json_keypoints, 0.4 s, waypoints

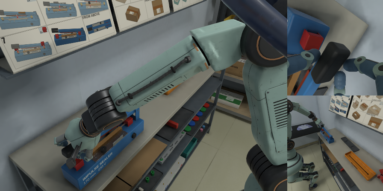R 482 254 992, 60 6 -80, 80 -6 60, 33, tips 0 -33 146, 11 16 142, -12 16 142. Base. Camera 50 498 1489, 47 -68 -57, -82 -58 1
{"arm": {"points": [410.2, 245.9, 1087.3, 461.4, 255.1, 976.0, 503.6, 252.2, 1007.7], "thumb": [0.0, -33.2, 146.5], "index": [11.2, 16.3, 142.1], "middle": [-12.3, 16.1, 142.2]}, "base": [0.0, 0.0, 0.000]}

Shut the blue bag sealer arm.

{"arm": {"points": [409.6, 246.8, 1087.1, 444.0, 257.3, 963.4, 519.3, 251.8, 1019.6], "thumb": [0.0, -42.8, 146.6], "index": [40.4, 23.2, 146.6], "middle": [-40.3, 22.5, 146.8]}}
